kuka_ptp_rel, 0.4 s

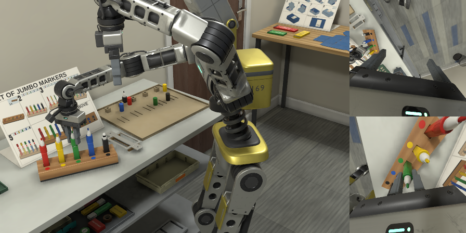R joints 79 5 -79 42 -105 88 -24, 589 -79 124, 0 0 -100, 86 -51 0, 24. L joints -23 142 51 81 137 -108 33, 389 259 517, 0 0 -100, 0 100 0, 110. Torso joints 466. Base. Camera 361 1324 935, -10 -88 -47, -99 14 -4

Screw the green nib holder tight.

R: PTP_REL {A1 -0.57, A2 -0.18, A3 1.46, A4 0.08, A5 -1.79, A6 0.62, A7 47.29}
R: GRIP(18.3)
